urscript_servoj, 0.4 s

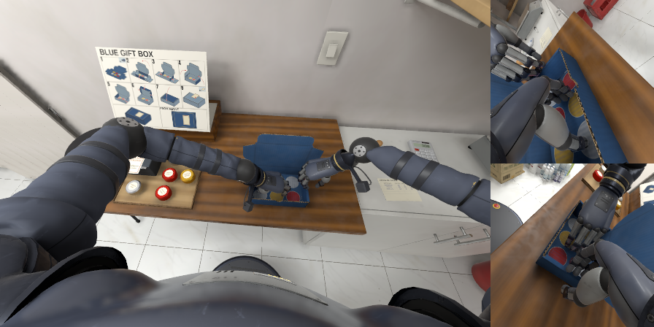R joints 56 54 -82 97 96 -54 -62, 445 -200 931, 1 -9 -100, -5 99 -10, 23, tips 14 26 124, 21 63 124, 4 65 124, -12 68 121, -27 70 109. L joints 68 19 -115 93 45 -25 11, 424 -59 877, 18 -1 -98, -6 100 -2, 76, tips 12 -2 124, 20 -92 125, 4 -92 125, -12 -94 122, -28 -95 107. Torso joints 848. Base. Head 7 57. Camera 114 10 1546, 54 6 -84, 11 -99 0
servoj([0.9753, 0.9402, -1.4357, 1.6872, 1.6774, -0.9417, -1.0760]) # right
rq_move(194) # right
set_thumb([0.014, 0.026, 0.124]) # right
set_index([0.021, 0.063, 0.124]) # right
set_middle([0.004, 0.065, 0.124]) # right
set_ring([-0.012, 0.068, 0.121]) # right
set_little([-0.027, 0.070, 0.109]) # right
servoj([1.1920, 0.3234, -2.0025, 1.6289, 0.7886, -0.4276, 0.1944]) # left
rq_move(54) # left
set_thumb([0.012, -0.002, 0.124]) # left
set_index([0.020, -0.092, 0.125]) # left
set_middle([0.004, -0.092, 0.125]) # left
set_ring([-0.012, -0.094, 0.122]) # left
set_little([-0.028, -0.095, 0.107]) # left
set_torso([0.848])
set_base([0.000, 0.000, 0.0000])
set_head([0.1150, 0.9965])

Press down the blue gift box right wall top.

servoj([0.9515, 0.9155, -1.4422, 1.6301, 1.6766, -0.9318, -1.1135]) # right
rq_move(178) # right
set_thumb([0.015, 0.026, 0.124]) # right
set_index([0.021, 0.072, 0.127]) # right
set_middle([0.003, 0.069, 0.126]) # right
servoj([1.1916, 0.3061, -2.0238, 1.5924, 0.8165, -0.4120, 0.1786]) # left
rq_move(52) # left
set_thumb([0.015, -0.001, 0.124]) # left
set_index([0.021, -0.093, 0.125]) # left
set_middle([0.004, -0.093, 0.125]) # left
set_torso([0.846])
set_head([0.1134, 0.9954])
